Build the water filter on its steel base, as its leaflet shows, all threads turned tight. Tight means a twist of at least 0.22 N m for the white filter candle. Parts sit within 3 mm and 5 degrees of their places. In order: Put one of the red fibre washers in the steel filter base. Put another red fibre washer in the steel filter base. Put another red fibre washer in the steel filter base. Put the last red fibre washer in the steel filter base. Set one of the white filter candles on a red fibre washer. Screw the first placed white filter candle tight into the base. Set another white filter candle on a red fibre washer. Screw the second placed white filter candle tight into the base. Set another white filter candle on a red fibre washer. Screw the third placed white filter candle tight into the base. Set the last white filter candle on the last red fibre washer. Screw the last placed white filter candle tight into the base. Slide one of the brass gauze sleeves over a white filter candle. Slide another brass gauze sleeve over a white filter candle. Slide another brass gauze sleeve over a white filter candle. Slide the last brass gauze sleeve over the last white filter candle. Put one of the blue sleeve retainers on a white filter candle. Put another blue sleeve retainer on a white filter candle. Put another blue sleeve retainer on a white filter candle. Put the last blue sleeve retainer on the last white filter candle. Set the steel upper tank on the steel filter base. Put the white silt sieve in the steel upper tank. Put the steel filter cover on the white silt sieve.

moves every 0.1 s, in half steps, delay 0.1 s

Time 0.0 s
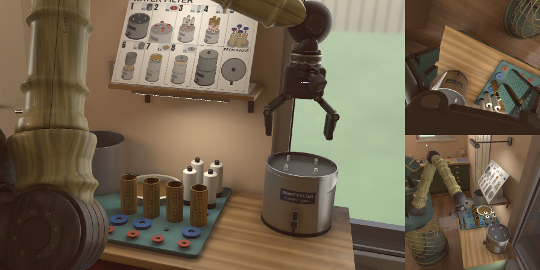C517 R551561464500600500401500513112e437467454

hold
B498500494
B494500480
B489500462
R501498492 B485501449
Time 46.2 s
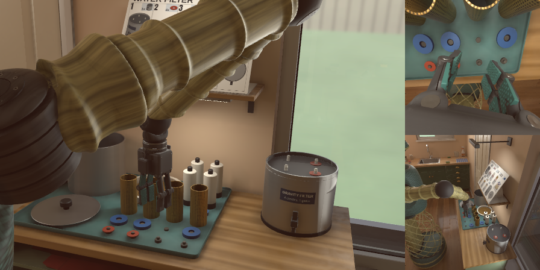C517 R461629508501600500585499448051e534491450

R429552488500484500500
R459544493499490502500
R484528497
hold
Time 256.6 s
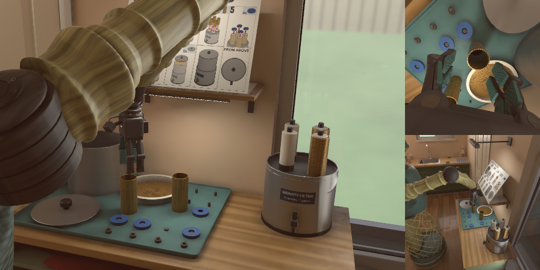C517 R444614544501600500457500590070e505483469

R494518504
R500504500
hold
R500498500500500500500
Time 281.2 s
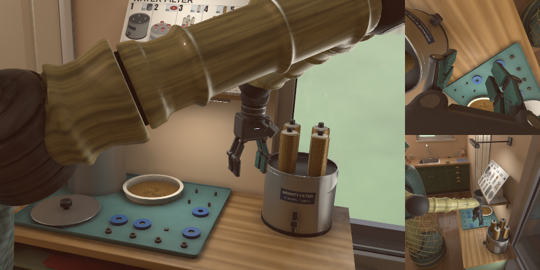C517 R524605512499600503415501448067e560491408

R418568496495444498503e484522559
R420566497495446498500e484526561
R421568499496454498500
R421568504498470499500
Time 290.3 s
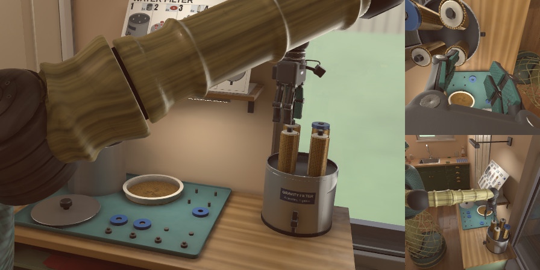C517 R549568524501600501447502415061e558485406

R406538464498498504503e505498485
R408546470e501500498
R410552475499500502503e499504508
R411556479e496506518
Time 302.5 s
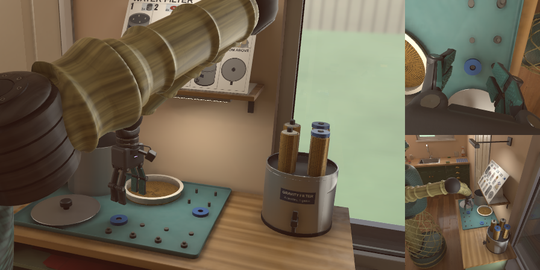C517 R444631526501600500446500416070e517498468

R465544509e471530531
R486526502
R498510499
hold
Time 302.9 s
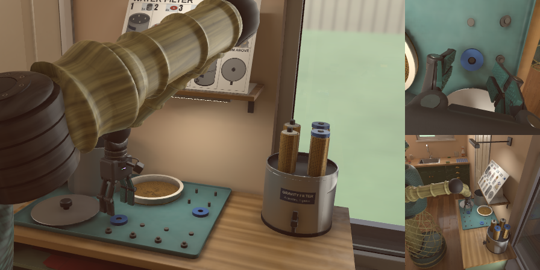C517 R439638528500600500446500416070e513503472

hold
hold
R502508501
R504518502
R502532501
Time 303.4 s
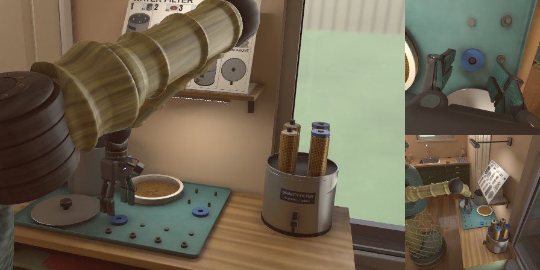C517 R440639528500600500446500416070e513504473

R500538500
R500534500
R500522500e500520504
R500510500
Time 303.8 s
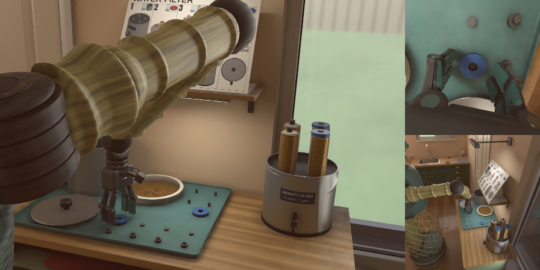C517 R440647528500600500446500416070e512508475

hold
hold
R498500499500500500491
hold
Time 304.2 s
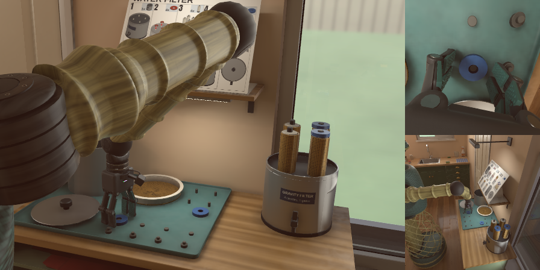C517 R440647528500600500446500416070e512509475

R501502498
hold
R500500500
R499500502500500500477
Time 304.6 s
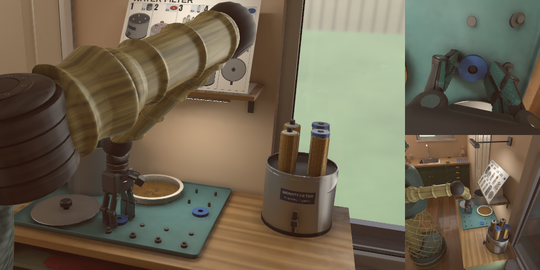C517 R440647528500600500446500416061e512509475

hold
R500500500
hold
hold
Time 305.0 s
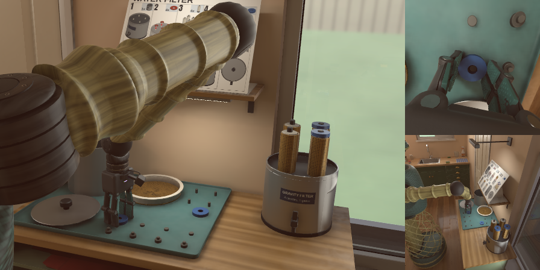C517 R440647528500600500446500416048e512509475

hold
hold
hold
R501500498
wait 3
R500486500
R502470501
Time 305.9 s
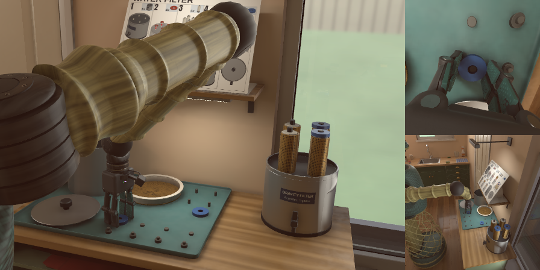C517 R440646528500600500446500416048e512508474

R513452499
R528440497e532462468
R553434495e549462454
R572434495e558464445
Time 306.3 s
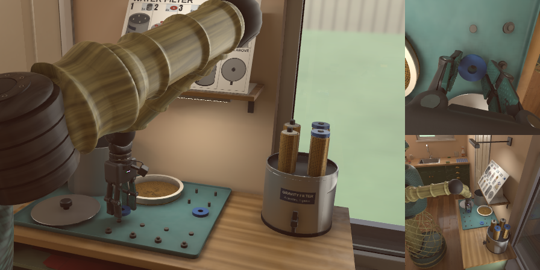C517 R445636527500600501446501416048e518500467

R581438495e563468438
R586442495e558470439
R588444494e555472437
R589446492e553476436
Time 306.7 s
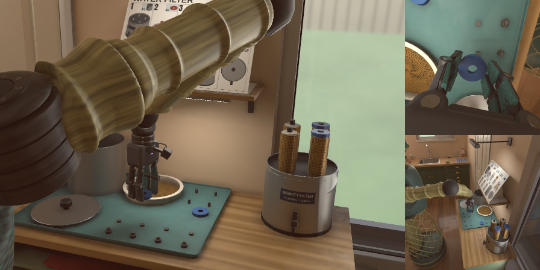C517 R463622526500600500446500416048e532493453

R588446494e552480434
R588446494498502499500e547480436
R586446490e543482434
R584442490e541482433
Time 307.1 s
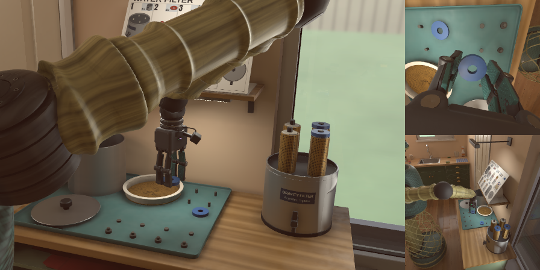C517 R485609524500600500445500416048e543489438

R585442488e539484434
R585440488e534484434
R584440485e532486433
R582438484e530488434
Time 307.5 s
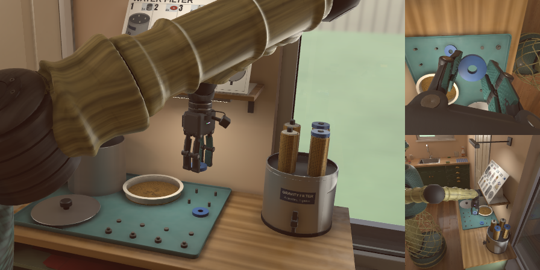C517 R502597522500600500445500416048e551486423

R580436483e526488437
R580438483e524490438
R581436486e519490443
R580438492e515492452
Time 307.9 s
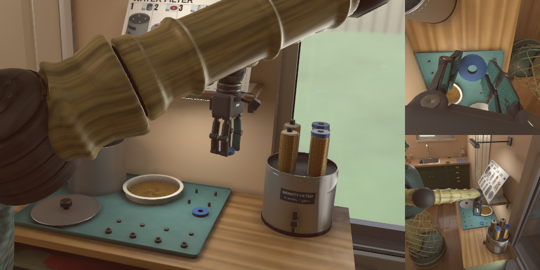C517 R522582518500600500445500416048e557484409

R583440505e510496469
R583446520e504498486
R582456537e498500510
R579466553e490502531
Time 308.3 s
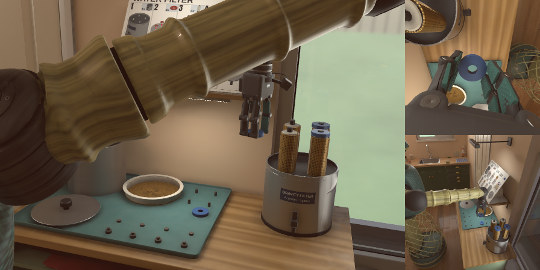C517 R541570522500600500445499416048e558484406

R572478570501498498500e483508552
R562488581e477514566
R557494587e472518577
R554500590e468526584
